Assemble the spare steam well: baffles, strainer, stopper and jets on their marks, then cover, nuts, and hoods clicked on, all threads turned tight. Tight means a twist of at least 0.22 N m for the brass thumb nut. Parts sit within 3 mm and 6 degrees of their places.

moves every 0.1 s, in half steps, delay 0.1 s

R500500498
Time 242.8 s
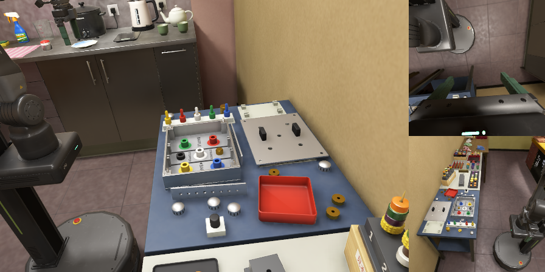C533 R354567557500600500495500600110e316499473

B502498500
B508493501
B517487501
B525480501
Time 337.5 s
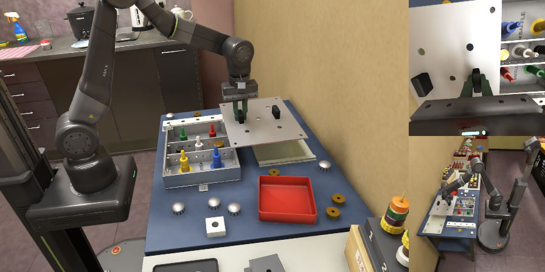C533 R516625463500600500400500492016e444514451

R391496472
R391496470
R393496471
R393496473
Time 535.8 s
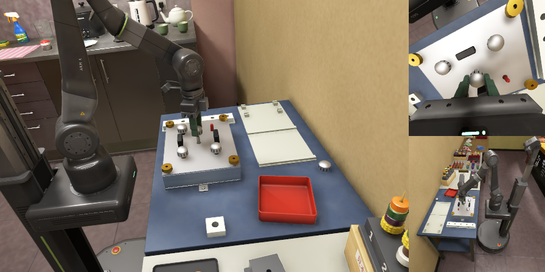C533 R482627452500600500526500597034e418502441

R498498498
hold
R498506500
R498516500
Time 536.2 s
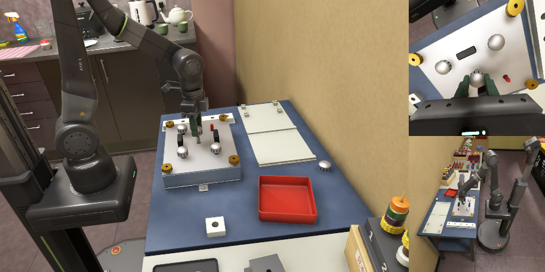C533 R482627451500600500526500597034e418502441

R498524500
R498526500
R498526500
R498524498
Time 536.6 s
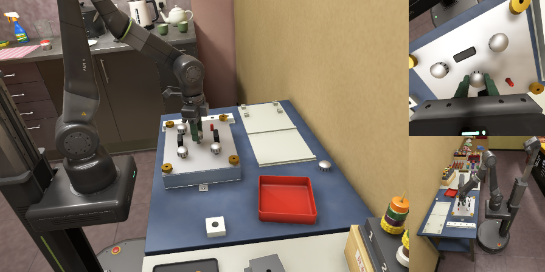C533 R481633452500600500526500597034e422503443

R500524498
R500530500
R500534500
R500534500500500500500
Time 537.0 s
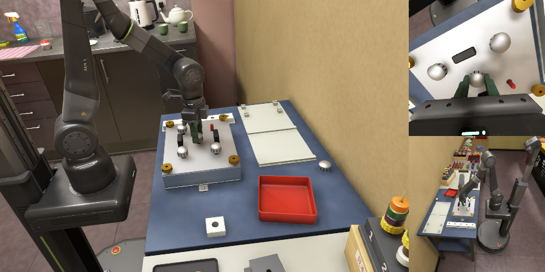C533 R481634452500600500526500597034e424504444

hold
hold
R500524498
R500514498
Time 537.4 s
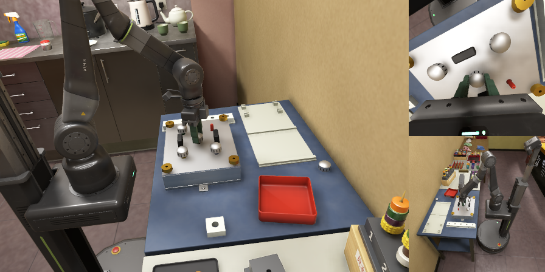C533 R481634452501600500526499597034e424504444

R500502498
R498494500
R498492500
hold
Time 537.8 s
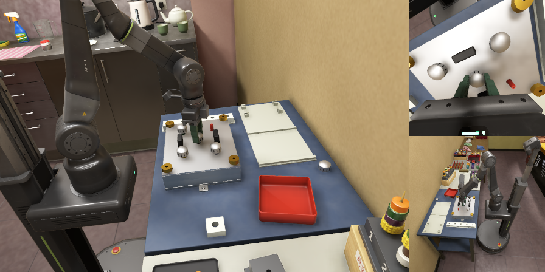C533 R482634452500600500526500597034e423504443

hold
R498500498
R498504498500500500516
hold
hold
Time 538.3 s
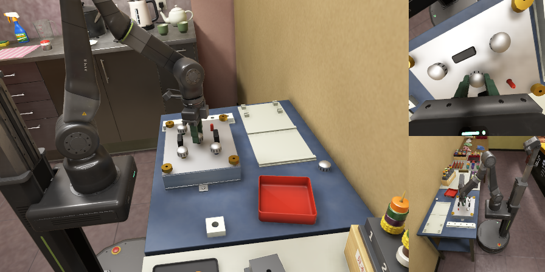C533 R482634451500600500526500597034e423504443

hold
hold
R500500500
R502496500
R506482499
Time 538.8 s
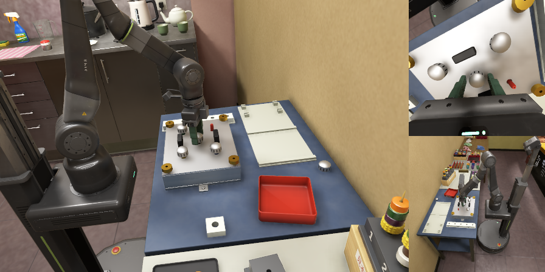C533 R482634451500600500526500597050e423504443

R517466494500498500495
R547460484500496498500
R580464477498492498500
R601478474498492498500
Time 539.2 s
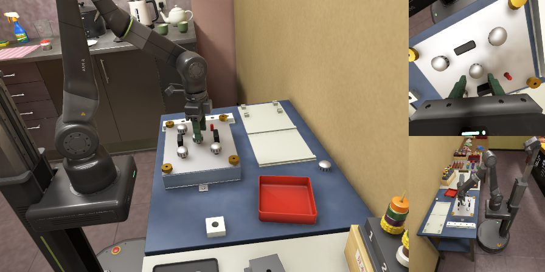C533 R487628450501600500525500597050e422503442

R607490471499492496500
R607498469499490496500
R605500471499490496500
R607500471499490494500
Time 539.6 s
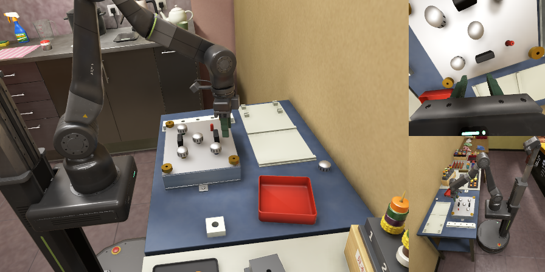C533 R509625444503600499518500598045e436508442

R607498471499490494500
R607498471501490494500
R605500471501492496500
R605500471499492496500
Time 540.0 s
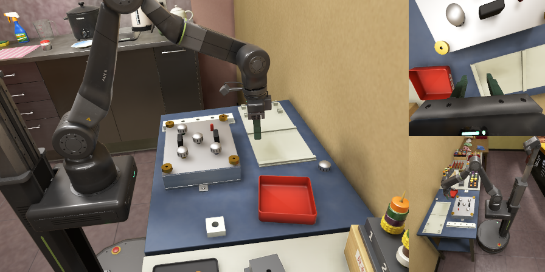C533 R533625438506600500511500599045e452516441

R605498471499490494500
R605498471499490494500
R605502472501490494500
R605516472501490496500
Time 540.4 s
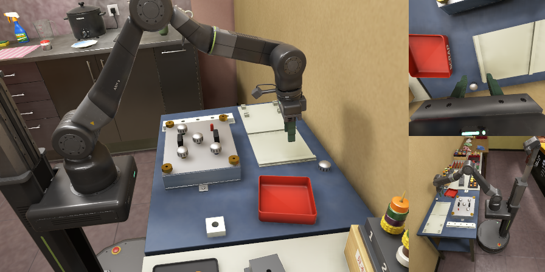C533 R556625432509600499504500600045e467528439

R599530474499492496500
R578556479499494496500
R553574485501496496500
R527570494
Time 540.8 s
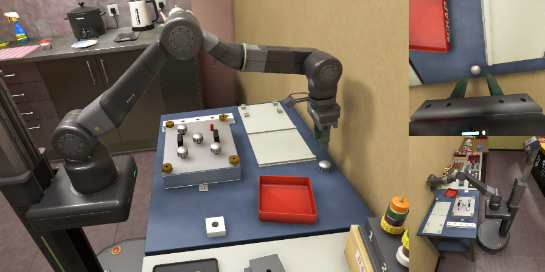C533 R577632426511599500498500600045e483546436

R506550499500498498500
R498526502
hold
R498500500
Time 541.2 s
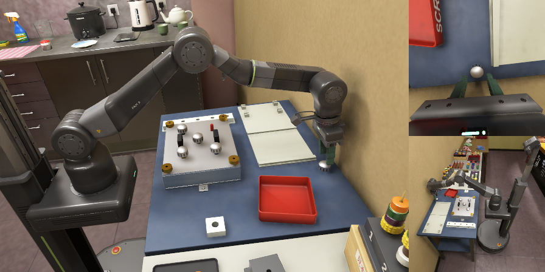C533 R580644425511599500496500600045e487553436

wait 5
R498498502
hold
hold
hold
R496516499
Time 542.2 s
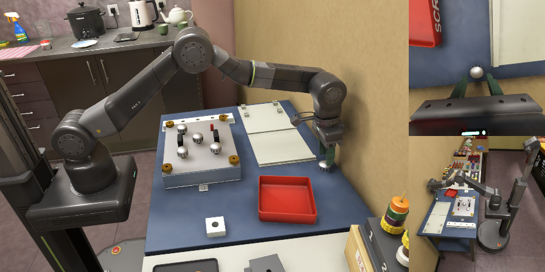C533 R581644425512599500496500600045e487553436

R496534501
R498540502
R498532500500500498460
R498518500500500498460
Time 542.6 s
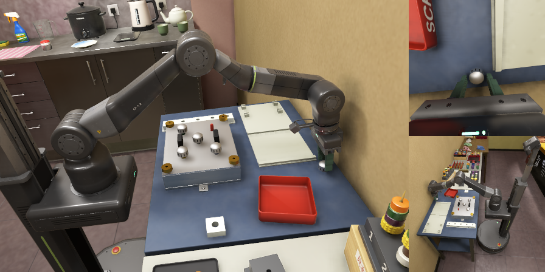C533 R580651426512599500496500600045e488556436

R498504500500500500460
R498500500500500500460
R498500500500500500490
R498498500500500500490
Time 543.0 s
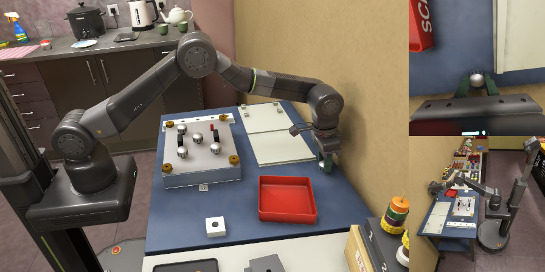C533 R580653426512599501496500600035e489557436

R498498500500500500490
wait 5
R498480502
R498456502
R496422501
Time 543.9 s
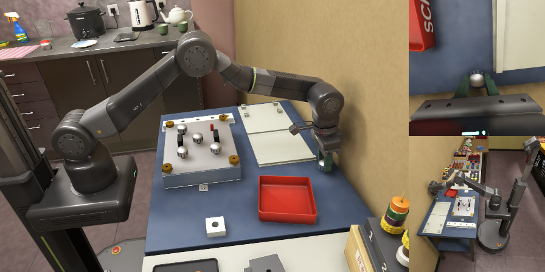C533 R580650426512599501496500600035e489556436

R490402503
R470400514
R445416529
R421446541
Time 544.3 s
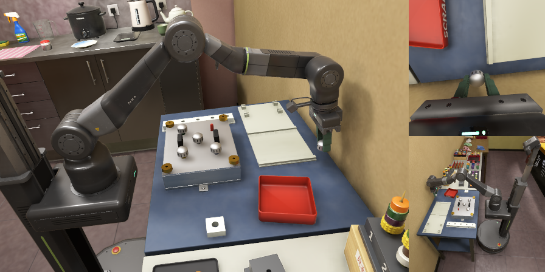C533 R576631428512599501496500600035e483546436

R406476549
R400494550
R398498550
R398500552
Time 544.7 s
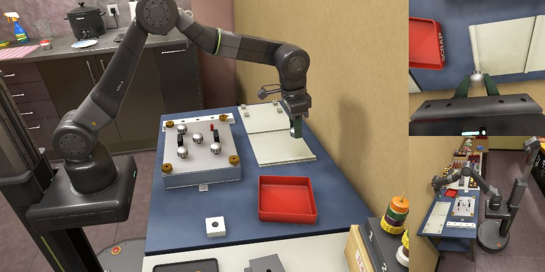C533 R556626438513599500496500600035e468529441

R400498552
R400498550
R398500550
R398500550
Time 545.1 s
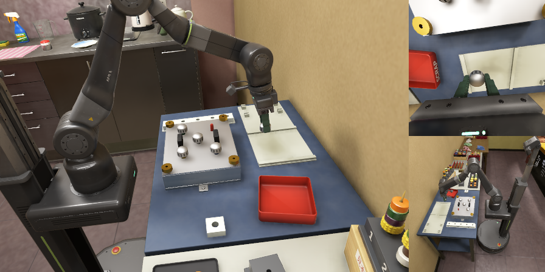C533 R535626449513599500496500600035e453518445

R400498550
R400498550
R400498550
R400498550
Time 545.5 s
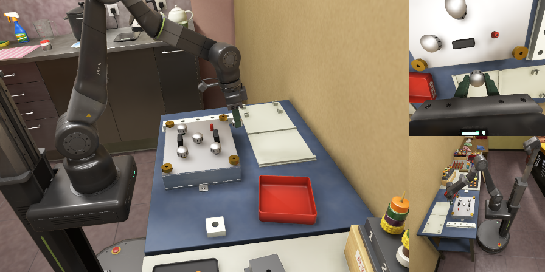C533 R513626460513599500496500600035e438510448

R404500547
R424500538
R450500525
R476500511
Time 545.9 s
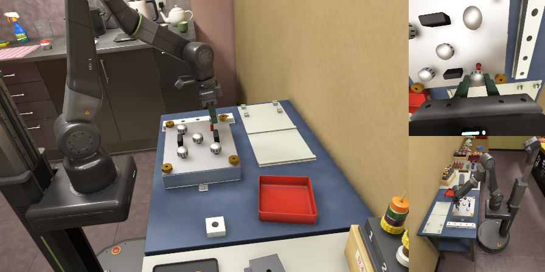C533 R495626469513599500496500600035e425505449

R492502503
R498500500
hold
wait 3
R501500496
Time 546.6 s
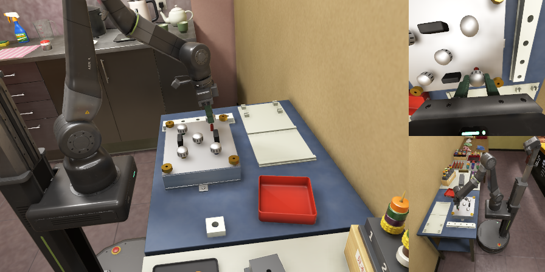C533 R493627471512599500496500600035e423505449

hold
hold
hold
R500510500
R498520500
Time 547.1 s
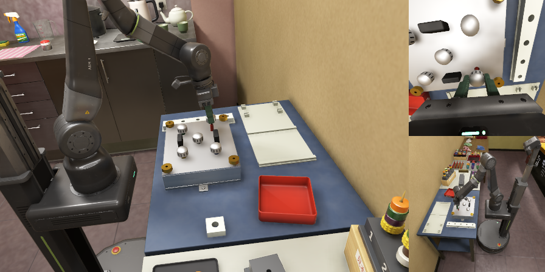C533 R494627470512599500496500600035e423505449

R498526500
R498526498
R498526498
R498526498
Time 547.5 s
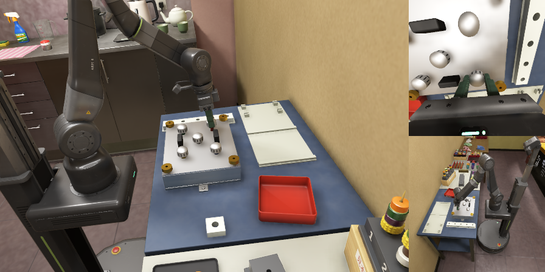C533 R494632470512599500496500600035e427506451

R498524500
R498532500
R498534500
hold
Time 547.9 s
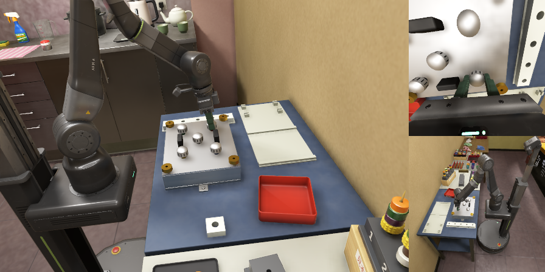C533 R494634470513599501496500600035e428507452

hold
R498522498
R498512498
R498502498
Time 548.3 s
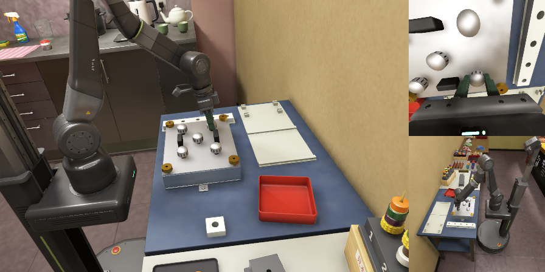C533 R494634470514599501496500600035e428507452

R498494500
R498492500
hold
hold
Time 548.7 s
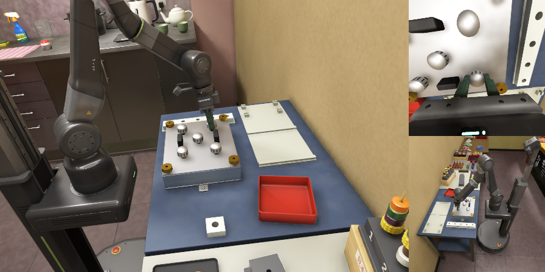C533 R494633470512599500496500600035e427507452

R498498498
R498502498500500500515
hold
hold
R498500500
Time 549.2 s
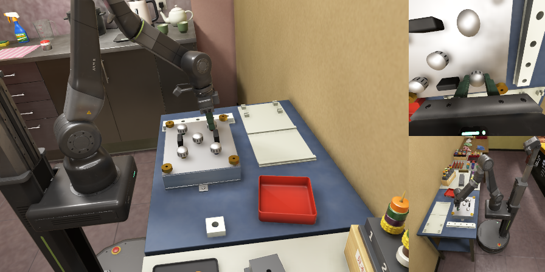C533 R494634470512599500496500600035e428507452

hold
hold
R498496498
R498484498
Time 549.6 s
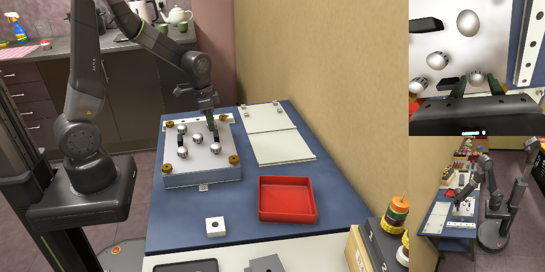C533 R494634470512599500496500600050e428507452

R498466498
R498442498
R495422495500500500531
R478418485
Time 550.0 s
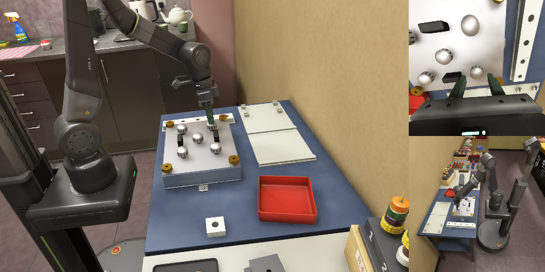C533 R494624470512599500496500600050e423505449

R458424472
R447434462
R443446460
R454462467
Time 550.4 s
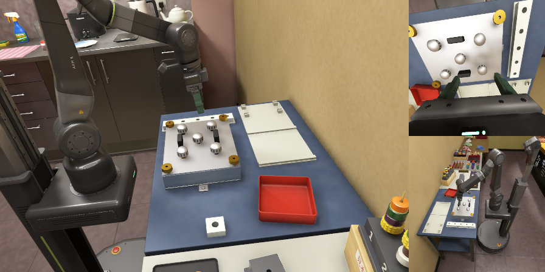C533 R485609464512599501496500600081e407500439

R469476479
R487488490
hold
R500500500
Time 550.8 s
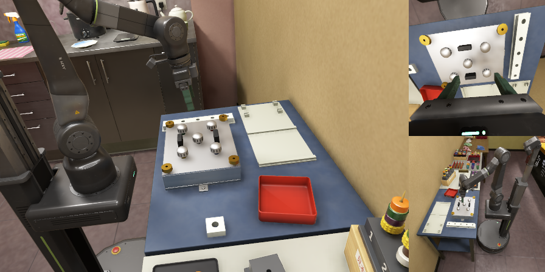C533 R479604460512599501496500600081e398499433

hold
hold
hold
hold
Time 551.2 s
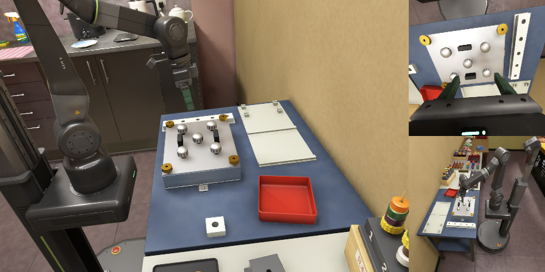C533 R479604460512599500496500600081e398499433

hold
hold
hold
hold
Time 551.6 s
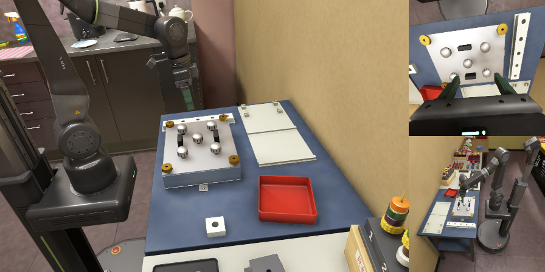C533 R479604460512599500496500600081e398499433

done
